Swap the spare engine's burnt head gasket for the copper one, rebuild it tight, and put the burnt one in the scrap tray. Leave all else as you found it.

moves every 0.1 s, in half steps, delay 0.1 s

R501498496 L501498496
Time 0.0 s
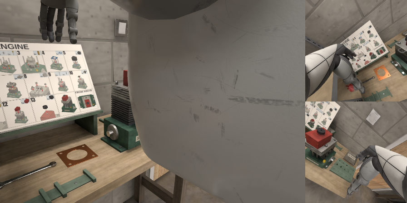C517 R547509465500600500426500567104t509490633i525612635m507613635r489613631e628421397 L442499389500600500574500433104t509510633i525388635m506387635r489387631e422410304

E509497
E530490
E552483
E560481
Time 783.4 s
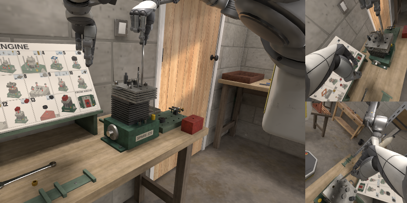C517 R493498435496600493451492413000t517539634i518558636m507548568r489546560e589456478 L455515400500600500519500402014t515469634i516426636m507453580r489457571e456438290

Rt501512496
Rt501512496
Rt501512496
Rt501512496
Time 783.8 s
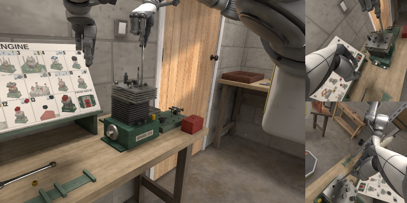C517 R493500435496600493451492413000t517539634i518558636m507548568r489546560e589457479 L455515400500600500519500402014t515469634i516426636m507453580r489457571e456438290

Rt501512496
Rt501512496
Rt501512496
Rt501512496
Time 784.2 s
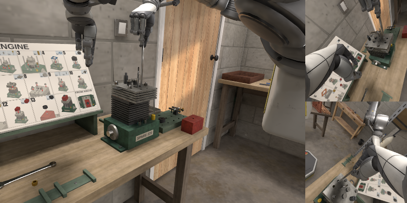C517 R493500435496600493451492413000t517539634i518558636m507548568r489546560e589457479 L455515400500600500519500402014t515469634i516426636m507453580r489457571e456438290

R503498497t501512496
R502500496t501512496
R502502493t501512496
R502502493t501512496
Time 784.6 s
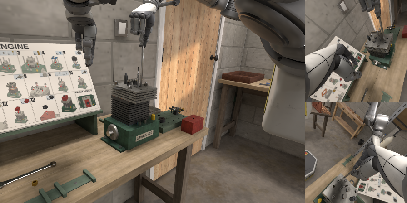C517 R493500435496600493451492413000t517539634i518558636m507548568r489546560e589457479 L455515400500600500519500402014t515469634i516426636m507453580r489457571e456438290

R503502497t501512496
R503502500t501512496
R503502500t501512496
R503502500t501512496
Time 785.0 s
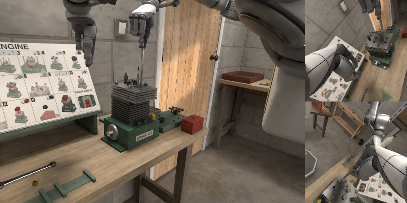C517 R492501434496600493452492413000t517539634i518558636m507548568r489546560e589458479 L455515400500600500519500402014t515469634i516426636m507453580r489457571e456438290

R504502499t501512496
Rt501512496
Rt501512496
R501498499t501512496
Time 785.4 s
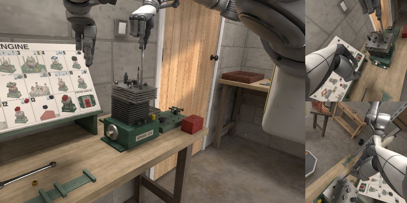C517 R493502434496600493452492413000t517539634i518558636m507548568r489546560e589458479 L455515400500600500519500402014t515469634i516426636m507453580r489457571e456438290

Rt501512496
Rt501512496
Rt501512496
Rt501512496
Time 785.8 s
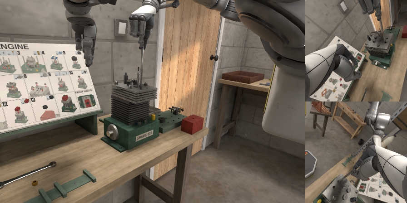C517 R492502434496600493451492413000t517539634i518558636m507548568r489546560e589458479 L455515400500600500519500402014t515469634i516426636m507453580r489457571e456438290

Rt501512496
R503500500t501512496
Rt501512496
Rt501512496
Rt501512496
Rt501512496
Rt501512496
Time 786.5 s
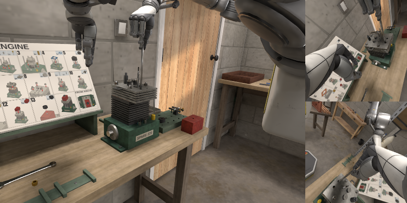C517 R492502434496600493451492413000t517539634i518558636m507548568r489546560e589458479 L455515400500600500519500402014t515469634i516426636m507453580r489457571e456438290

Rt501512496
Rt501512496
R504500499t501512496
R504502499t501512496
Rt501512496
Rt501512496
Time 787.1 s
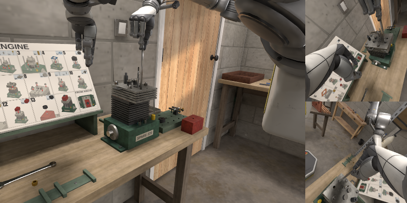C517 R493503434496600493451492413000t517539634i518558636m507548568r489546560e589458479 L455515400500600500519500402014t515469634i516426636m507453580r489457571e456438290

Rt501512496
Rt501512496
Rt501512496
Rt500512496
R501500499t500512496
R503516500t500512496e494506500
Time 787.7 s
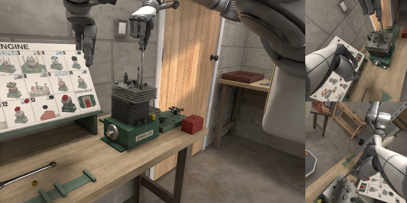C517 R493503434496600493451492413000t517539634i518558636m507548568r489546560e589459479 L455515400500600500519500402014t515469634i516426636m507453580r489457571e456438290

R503534500t500512496e497516503
R503544500t500512496e496522504
R503546500t500512496e496524504
R504548502t500512496e496526504
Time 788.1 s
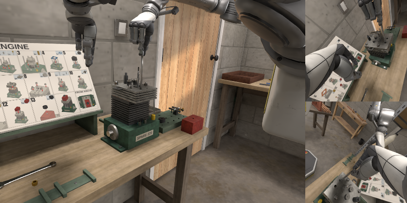C517 R492509434496600493451492413000t517539634i518558636m507548568r489546560e589461480 L455515400500600500519500402014t515469634i516426636m507453580r489457571e456438290

R503548500t500512496e496528504
R503546500t500512496e493530504
R503546500t500512496e496530504
R503544500t500512496e497524503
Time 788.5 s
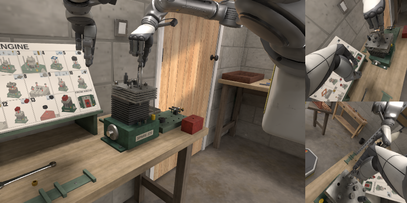C517 R492519434496600493451492413000t517539634i518558636m507548568r489546560e589466481 L455515400500600500519500402014t515469634i516426636m507453580r489457571e456438290

R503540500t500512496
R501530499t500512496
R503522497t500512496
R504518499t500512496
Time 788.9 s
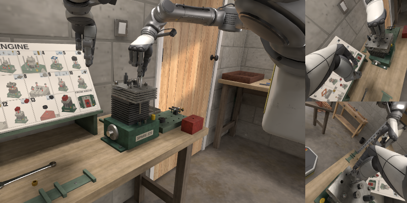C517 R492528434496600493452492413000t517539634i518558636m507548568r489546560e588470481 L455515400500600500519500402014t515469634i516426636m507453580r489457571e456438290

R503518500t500512496
R503518500t500512496
R503516500t500512496
R503512500t500512496
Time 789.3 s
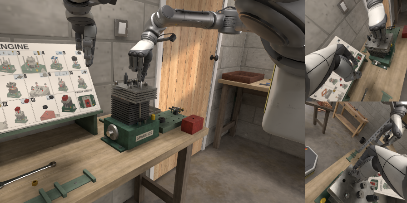C517 R492532434496600493452492413000t517539634i518558636m507548568r489546560e588473481 L455515400500600500519500402014t515469634i516426636m507453580r489457571e456438290

R501506499t500512496
R501502499t500512496
R503502500t500512496
R503502500t500512496
